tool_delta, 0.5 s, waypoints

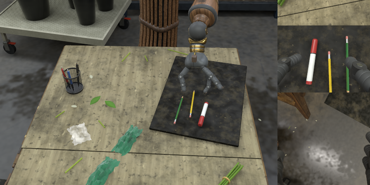R -686 817 1728, 6 93 -35, -92 -9 -38, 126, tips 0 -75 145, 23 74 147, 0 74 147, -23 74 147. L 192 908 1014, -8 76 -64, -95 14 29, 70, tips 0 44 145, 23 -102 129, 0 -43 146, -23 -102 129. Camera 1927, -3 67 74, 100 4 0

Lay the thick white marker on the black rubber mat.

done
